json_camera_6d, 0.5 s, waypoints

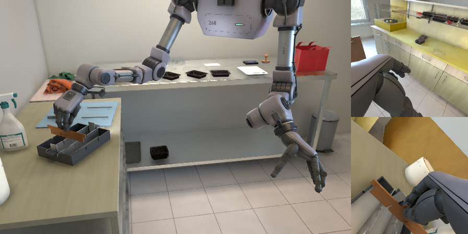R -415 38 1092, -29 89 36, -34 26 -90, 0, tips 14 41 124, 21 54 125, 5 53 125, -12 42 56, -28 39 51. L 334 176 796, -32 93 -19, -90 -24 37, 96, tips 15 12 123, 26 -105 124, 5 -106 125, -16 -106 122, -40 -102 103. Base. Camera 595, 0 -91 -42
{"right": {"position": [-0.415, 0.038, 1.092], "rotation": [0.896, 0.384, -0.223, -0.337, 0.260, -0.905], "gripper": 0.000, "thumb": [0.014, 0.041, 0.124], "index": [0.021, 0.054, 0.125], "middle": [0.005, 0.053, 0.125], "ring": [-0.012, 0.042, 0.056], "little": [-0.028, 0.039, 0.051]}, "left": {"position": [0.334, 0.176, 0.796], "rotation": [-0.297, -0.286, -0.911, -0.898, -0.241, 0.368], "gripper": 0.096, "thumb": [0.015, 0.012, 0.123], "index": [0.026, -0.105, 0.124], "middle": [0.005, -0.106, 0.125], "ring": [-0.016, -0.106, 0.122], "little": [-0.040, -0.102, 0.103]}, "base": [0.000, 0.000, 0.000]}

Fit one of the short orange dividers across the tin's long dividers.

{"right": {"position": [-0.413, 0.045, 1.093], "rotation": [0.898, 0.383, -0.219, -0.332, 0.260, -0.907], "gripper": 0.000, "thumb": [0.018, 0.062, 0.114], "index": [0.020, 0.042, 0.120], "middle": [0.005, 0.043, 0.119], "ring": [-0.012, 0.042, 0.056], "little": [-0.027, 0.040, 0.051]}, "left": {"position": [0.335, 0.176, 0.796], "rotation": [-0.297, -0.287, -0.911, -0.898, -0.242, 0.369], "gripper": 0.096, "thumb": [0.015, 0.012, 0.123], "index": [0.026, -0.105, 0.124], "middle": [0.005, -0.106, 0.125], "ring": [-0.016, -0.106, 0.122], "little": [-0.040, -0.102, 0.103]}, "base": [0.000, 0.000, 0.000]}
